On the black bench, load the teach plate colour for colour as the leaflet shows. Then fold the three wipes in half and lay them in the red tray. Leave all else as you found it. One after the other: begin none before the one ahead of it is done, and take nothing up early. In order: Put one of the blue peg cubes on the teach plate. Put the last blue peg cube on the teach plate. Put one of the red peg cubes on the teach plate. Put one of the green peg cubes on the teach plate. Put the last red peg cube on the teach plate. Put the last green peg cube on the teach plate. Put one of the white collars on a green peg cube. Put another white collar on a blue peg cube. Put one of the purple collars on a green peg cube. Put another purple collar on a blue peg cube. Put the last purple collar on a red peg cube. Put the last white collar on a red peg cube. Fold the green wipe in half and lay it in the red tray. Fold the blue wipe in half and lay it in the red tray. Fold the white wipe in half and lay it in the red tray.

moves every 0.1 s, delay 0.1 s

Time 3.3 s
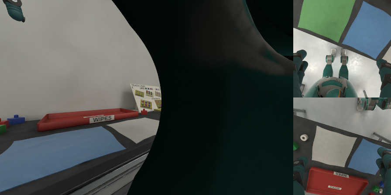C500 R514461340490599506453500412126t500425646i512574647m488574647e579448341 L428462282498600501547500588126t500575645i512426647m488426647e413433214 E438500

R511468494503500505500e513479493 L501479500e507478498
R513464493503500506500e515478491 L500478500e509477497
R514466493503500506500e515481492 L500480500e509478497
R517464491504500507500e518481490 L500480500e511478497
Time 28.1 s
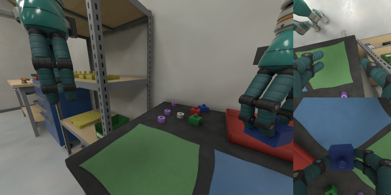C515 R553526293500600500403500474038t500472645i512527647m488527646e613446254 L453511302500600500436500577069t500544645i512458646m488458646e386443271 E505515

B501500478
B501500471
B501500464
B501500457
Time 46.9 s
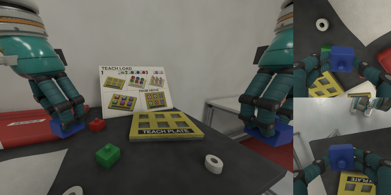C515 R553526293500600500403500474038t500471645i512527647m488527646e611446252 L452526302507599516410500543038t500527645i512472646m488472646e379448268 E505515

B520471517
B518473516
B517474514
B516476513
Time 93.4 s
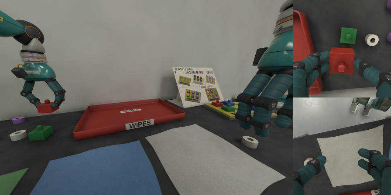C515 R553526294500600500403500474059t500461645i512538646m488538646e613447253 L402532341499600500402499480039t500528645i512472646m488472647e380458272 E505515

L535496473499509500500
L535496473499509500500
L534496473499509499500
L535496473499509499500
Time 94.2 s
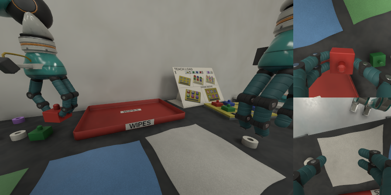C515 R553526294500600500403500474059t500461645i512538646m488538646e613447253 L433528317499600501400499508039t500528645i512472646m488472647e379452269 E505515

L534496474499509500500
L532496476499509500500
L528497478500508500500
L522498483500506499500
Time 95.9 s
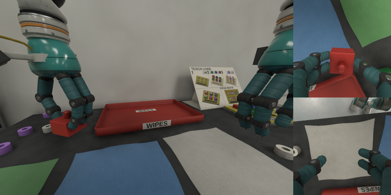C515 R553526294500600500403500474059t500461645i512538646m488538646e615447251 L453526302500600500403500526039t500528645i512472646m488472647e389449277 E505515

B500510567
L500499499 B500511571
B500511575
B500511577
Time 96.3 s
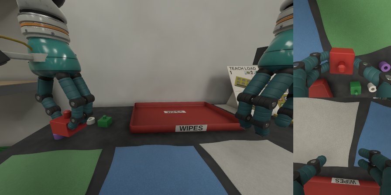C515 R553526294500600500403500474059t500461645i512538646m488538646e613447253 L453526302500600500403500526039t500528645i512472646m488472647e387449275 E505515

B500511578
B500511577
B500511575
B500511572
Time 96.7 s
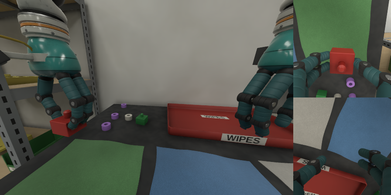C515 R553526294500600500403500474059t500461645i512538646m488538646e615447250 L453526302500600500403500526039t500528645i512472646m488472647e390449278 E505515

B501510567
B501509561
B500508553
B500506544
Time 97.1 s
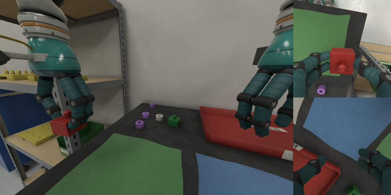C515 R553526294500600500403500474059t500461645i512538646m488538646e615446251 L453526302500600500403500526039t500528645i512472646m488472647e389449277 E505515

B500505535
B500504525
B500502514
hold
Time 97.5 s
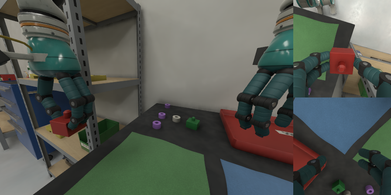C515 R553526294500600500403500474059t500461645i512538646m488538646e614446253 L453526302500600500403500526039t500528645i512472646m488472647e388449275 E505515

hold
hold
hold
hold
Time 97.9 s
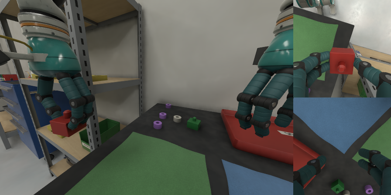C515 R553526294500600500403500474059t500461645i512538646m488538646e613447253 L453526302500600500403500526039t500528645i512472646m488472647e387449275 E505515

R498502509500497500500
R497503518500493500500
R496505528500490500500
R494507537500487500500
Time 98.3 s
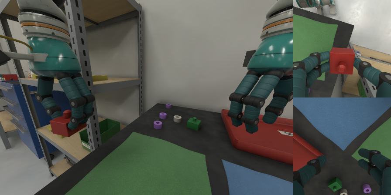C515 R552527299500600500405500467059t500461645i512538646m488538646e612447256 L453526302500600500403500526039t500528645i512472646m488472647e387449275 E505515

R493508540501486500500
R493508540501486500500
R494507539501485500500
R494508539501485500500
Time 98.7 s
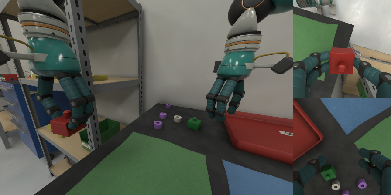C515 R549530317500600499415499448059t500461645i512538646m488538646e604452266 L453526302500600500403500526039t500528645i512472646m488472647e387449275 E505515

R493508540501486500500
R494508540501486500500
R495507537501485500500
R496508532501486500500
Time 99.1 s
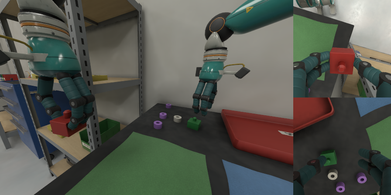C515 R547534334500600499428499430060t500461645i512538646m488538646e593459275 L453526302500600500403500526039t500528645i512472646m488472647e387449275 E505515

R499512528501491500500
R502515525501496500500
R504515518
R504513512
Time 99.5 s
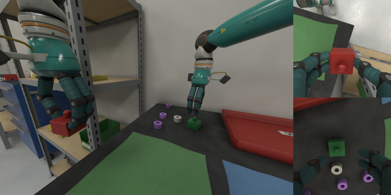C515 R546539346500600499437499422060t500461645i512538646m488538646e583466281 L453526302500600500403500526039t500528645i512472646m488472647e387449275 E505515

R503508506501500499500
hold
hold
hold
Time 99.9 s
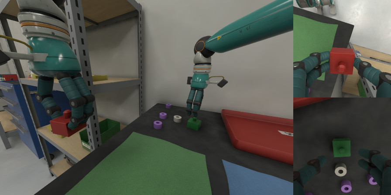C515 R547542348500600500437500422060t500461645i512538646m488538646e580469282 L453526302500600500403500526039t500528645i512472646m488472647e387449275 E505515

R501505500
R501510500t500504500i500497500m500497500
R501516500501501500500t500502500i500498500m500498500
R502519500t500505500i500496500m500496500
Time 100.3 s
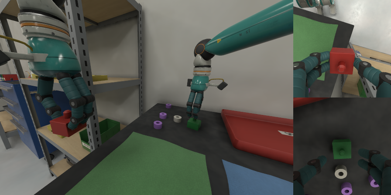C515 R548545348500600500437500422057t500463645i512537646m488537647e580470282 L453526302500600500403500526039t500528645i512472646m488472647e387449275 E505515

R502520500t500499500i500499500m500499500
R500517500t500499500
R500513500m500501500
R500509500
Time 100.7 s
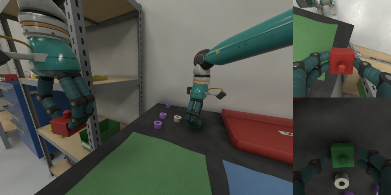C515 R548553348500600500437501423055t500464645i512535646m488535647e580474283 L453526302500600500403500526039t500528645i512472646m488472647e387449275 E505515

R500505500
hold
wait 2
Rt500505500i500495500m500495500
Li500516495
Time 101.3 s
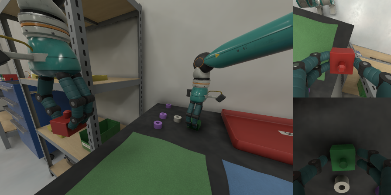C515 R548555348500600501437501423055t500463645i512535646m488536647e580476283 L453526302500600500403500526039t500528645i512472646m488472647e387449275 E505515

Rt500505500i500495500m500495500
Rt500505500i500495500m500495500
Rt500505500i500495500m500495500
Rt500505500i500495500m500495500
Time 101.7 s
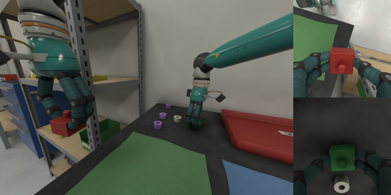C515 R548555348500600501437501423043t500470645i512530647m488530647e580476283 L453526302500600500403500526038t500528645i512472646m488472647e387449275 E505515

Rt500503499i500498499m500498499
Rt500510497i500492498m500492498
Rt500517494i500487496m500487496
Rt500519494i500485496m500485496
Rt500519494i500485496m500485496
hold
Rm500485496
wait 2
R500491500
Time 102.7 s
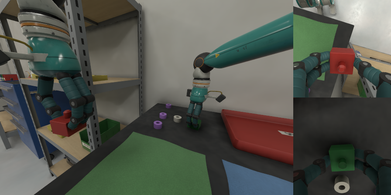C515 R548555348500600501437501423038t500472645i512528646m488528646e580476283 L453526302500600500403500526038t500528645i512472646m488472647e387449275 E505515

R500480500
R500468499
R500461496e506475496
R501462487499502501500e514472492
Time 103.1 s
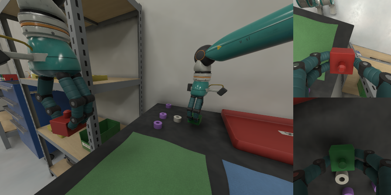C515 R548547348500600501436501423038t500472645i512528646m488528646e581471282 L453526302500600500403500526038t500528645i512472646m488472647e387449275 E505515

R503469476499505501500
R504480467499508500500
R504486461500510500500
R503491458499510500500
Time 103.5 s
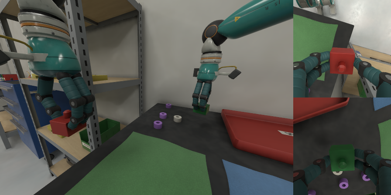C515 R549534341500600500432500426038t500472645i512528646m488528646e590460277 L453526302500600500403500526038t500528645i512472646m488472647e387449275 E505515

R503493457499510500500
R504493458499510500500
R504493458499510500500
R504493458499510500500
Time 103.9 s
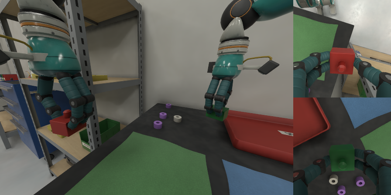C515 R551530320500600501421501439038t500472645i512528646m488528646e602453267 L453526302500600500403500526038t500528645i512472646m488472647e387449275 E505515

R504493458499509501500
R503493461499508501500e515489479
R503494466499508500500
R502496474499507500500
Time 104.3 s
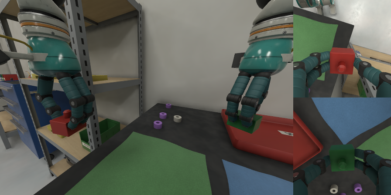C515 R552527302499600501413500451038t500472645i512528646m488528646e611449257 L453526302500600500403500526038t500528645i512472646m488472647e387449275 E505515

R502497482499504500500
R501498491499502500500
hold
hold
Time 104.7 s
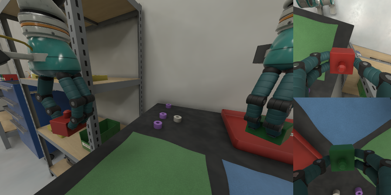C515 R553525294499600500410500457038t500472645i512528646m488528646e614447253 L453526302500600500403500526038t500528645i512472646m488472647e387449275 E505515

hold
B500499499
B499496497
B497492495
B496488492
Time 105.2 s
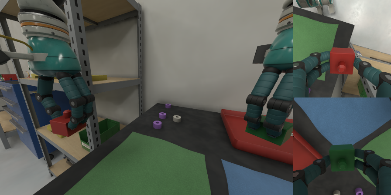C515 R553525294500600500410500457038t500472645i512528646m488528646e614447253 L453526302500600500403500526038t500528645i512472646m488472647e387449275 E505515

B494484489
B493480486
B492477484
B491474481
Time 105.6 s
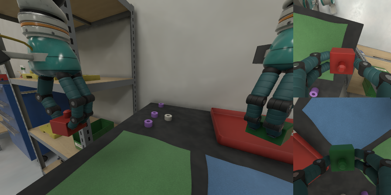C515 R553525294500600500410500457038t500472645i512528646m488528646e616447252 L453526302500600500403500526038t500528645i512472646m488472647e389449275 E505515

B490471479
B489469478
B488467477
B487465476
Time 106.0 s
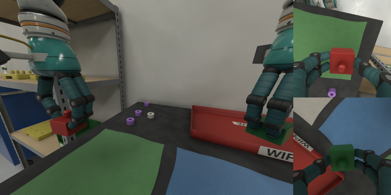C515 R553525294500600500410499457038t500472645i512528646m488528646e614447253 L453526302500600500403500526038t500528645i512472646m488472647e387449275 E505515

B487464474
B487463474
B487463474
B487463474
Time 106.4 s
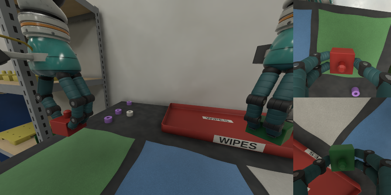C515 R553525294499600500410499457038t500472645i512528646m488528646e614447253 L453526302500600500403500526038t500528645i512472646m488472647e387449275 E505515

B487463474
B487464475
B488466476
B488468477
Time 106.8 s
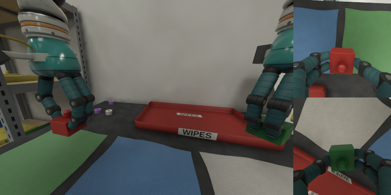C515 R553525294499600500410499457038t500472645i512528646m488528646e614447253 L453526302500600500403500526038t500528645i512472646m488472647e387449275 E505515

B489471479
B491473481
B492476483
B493479485
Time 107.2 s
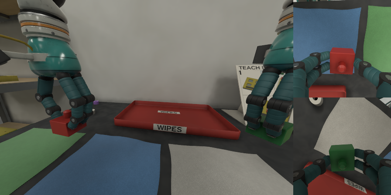C515 R553525294499600500410499457038t500472645i512528646m488528646e615447252 L453526302500600500403500526038t500528645i512472646m488472647e389449275 E505515

B494482487
B495486490
B496490493
B498494496
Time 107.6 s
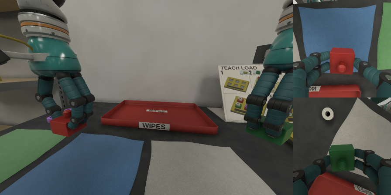C515 R553525294499600500410499457038t500472645i512528646m488528646e614447253 L453526302500600500403500526038t500528645i512472646m488472647e387449275 E505515

hold
B501498499
B501495498
B502491496
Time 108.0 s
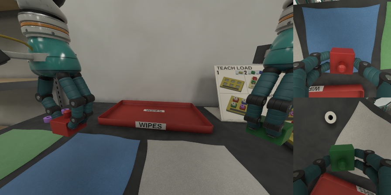C515 R553525294499600500410500457038t500472645i512528646m488528646e614447253 L453526302500600500403500526038t500528645i512472646m488472647e387449275 E505515

B502488494
B503485492
Lt500482495m500516495 B504481491
B504478490
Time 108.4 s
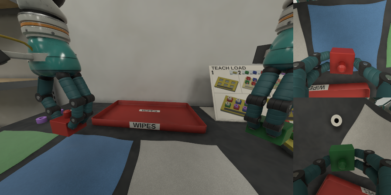C515 R553525294500600500410500457038t500472645i512528646m488528646e614447253 L453526302500600500403500526038t500528645i512472646m488472647e387449275 E505515

B505476488
B505474487
B505472486
B506469485
